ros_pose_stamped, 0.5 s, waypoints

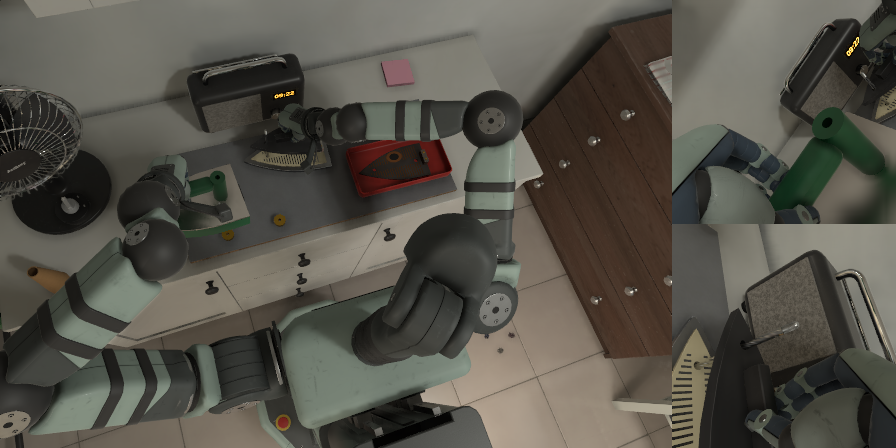R 545 -16 108, 16 -10 -98, 80 59 7, 3, tips 24 33 103, 17 52 106, 7 45 105, -10 38 100. L 375 220 304, 0 0 -100, -99 12 0, 18, tips 14 -25 104, 15 -56 105, 4 -54 105, -11 -52 102. Base. Camera 41 135 1016, 28 -18 -94, -30 -95 10
right_pose: {position: {x: 0.5455, y: -0.0161, z: 0.1077}, orientation: {x: 0.450, y: 0.888, z: -0.009, w: 0.095}}
right_gripper: {position: 0.0031}
right_thumb: {thumb_x: 0.0239, thumb_y: 0.0327, thumb_z: 0.1026}
right_index: {index_x: 0.0172, index_y: 0.0522, index_z: 0.1058}
right_middle: {middle_x: 0.0067, middle_y: 0.0447, middle_z: 0.1046}
right_ring: {ring_x: -0.0096, ring_y: 0.0381, ring_z: 0.0996}
left_pose: {position: {x: 0.3754, y: 0.2196, z: 0.3036}, orientation: {x: 0.665, y: -0.747, z: 0.001, w: 0.002}}
left_gripper: {position: 0.0175}
left_thumb: {thumb_x: 0.0140, thumb_y: -0.0251, thumb_z: 0.1041}
left_index: {index_x: 0.0147, index_y: -0.0561, index_z: 0.1054}
left_middle: {middle_x: 0.0037, middle_y: -0.0544, middle_z: 0.1048}
left_ring: {ring_x: -0.0106, ring_y: -0.0520, ring_z: 0.1015}
base: {forward: 0.0000, left: 0.0000, turn_left: 0.000}

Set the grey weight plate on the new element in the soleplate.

right_pose: {position: {x: 0.5442, y: -0.0163, z: 0.0614}, orientation: {x: 0.450, y: 0.888, z: -0.008, w: 0.095}}
right_gripper: {position: 0.0000}
right_thumb: {thumb_x: 0.0145, thumb_y: 0.0688, thumb_z: 0.0785}
right_index: {index_x: 0.0158, index_y: 0.0236, index_z: 0.0904}
right_middle: {middle_x: 0.0046, middle_y: 0.0335, middle_z: 0.0977}
left_pose: {position: {x: 0.3743, y: 0.2196, z: 0.3048}, orientation: {x: 0.665, y: -0.747, z: 0.001, w: 0.001}}
left_gripper: {position: 0.0025}
left_thumb: {thumb_x: 0.0151, thumb_y: -0.0571, thumb_z: 0.0882}
left_index: {index_x: 0.0164, index_y: -0.0346, index_z: 0.0972}
left_middle: {middle_x: 0.0037, middle_y: -0.0458, middle_z: 0.1015}
left_ring: {ring_x: -0.0104, ring_y: -0.0496, ring_z: 0.1008}
base: {forward: 0.0001, left: 0.0000, turn_left: 0.000}
